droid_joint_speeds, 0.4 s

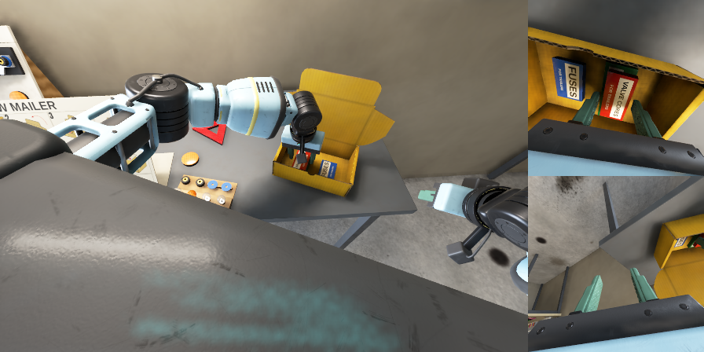R joints 44 48 -36 133 34 -95 52, 449 -250 171, 58 1 -82, -1 100 0, 50. L joints 89 15 -98 69 75 -65 58, 567 66 38, 16 -8 -98, 1 100 -8, 56. Torso joints 493. Base. Head 21 56. Camera 112 25 585, 52 20 -83, 35 -94 0

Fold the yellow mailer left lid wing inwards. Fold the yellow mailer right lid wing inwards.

[-0.01, 0.00, 0.00, -0.01, 0.00, 0.01, 0.00, 0.54, 0.25, 0.11, 0.10, 0.27, 0.14, -0.26, 0.05, 0.49, 0.002, 0.000, 0.000, 0.000, 0.00, 0.00]
